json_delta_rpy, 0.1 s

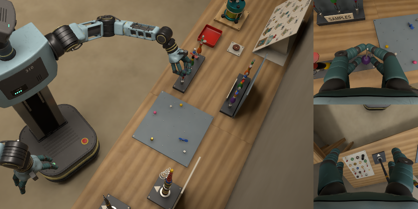R 500 -172 1132, 0 0 -100, 0 100 0, 112, tips 19 -66 131, 19 66 131, -19 66 131, -19 -66 131. L 441 655 921, 70 11 -71, 16 -99 0, 0, tips 19 7 131, 19 -6 130, -19 -17 131, -19 18 131. Base. Camera 966 -86 2239, -32 34 -88, 66 75 5

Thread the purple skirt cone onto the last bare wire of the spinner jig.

{"left": {"position": {"x": -0.1, "y": -0.1, "z": -3.8}}}
